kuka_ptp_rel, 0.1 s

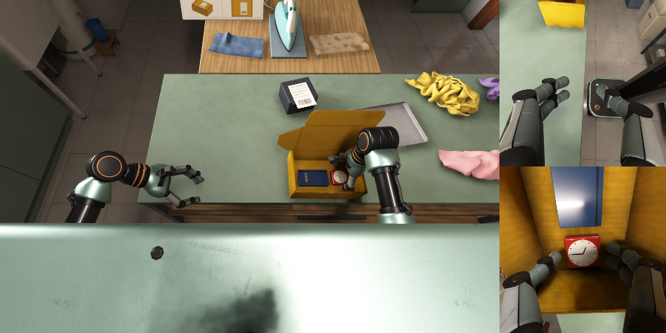R joints -4 17 103 17 -98 4, 397 -317 886, 0 0 -100, 100 0 0, 68, tips 0 -42 145, 12 43 147, -12 43 147. L joints -20 27 120 69 -85 15, 316 158 977, 1 -71 -70, -100 -2 0, 40, tips 0 29 146, 12 -28 147, -12 -28 147. Torso joints 861. Base. Head 0 66. Camera 112 0 1599, 41 0 -91, 0 -100 0

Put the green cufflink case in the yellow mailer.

R: PTP_REL {A1 0.58, A2 1.56, A3 2.70, A4 1.86, A5 -2.97, A6 1.39}
R: GRIP(66.4)
L: PTP_REL {A1 0.04, A2 -0.05, A3 -0.02, A4 -0.04, A5 -0.05, A6 0.00}
L: GRIP(40.3)
